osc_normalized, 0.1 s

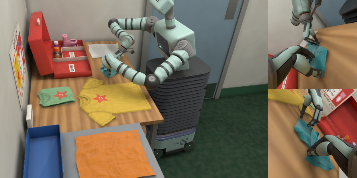R 458 -87 793, 0 0 -100, 100 9 0, 0, tips 12 38 105, 17 42 105, 4 38 105. L 535 14 809, -5 -20 -98, 22 95 -21, 41, tips 12 -13 105, 18 -66 105, 3 -66 106. Base. Camera 985 1469 1671, -34 -77 -55, -93 36 7

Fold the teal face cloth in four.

[0.000, 0.000, 0.000, 0.000, 0.000, 0.000, 1.00, 0.000, 0.000, 0.000, 0.000, 0.000, 0.000, 0.000, 0.000, 0.000, 0.000, 0.002, -0.020, 0.000, 0.000, 0.000, -0.01, 0.000, 0.000, 0.000, 0.000, 0.000, 0.000, 0.000, 0.000, 0.000, 0.000, 0.000, 0.000]
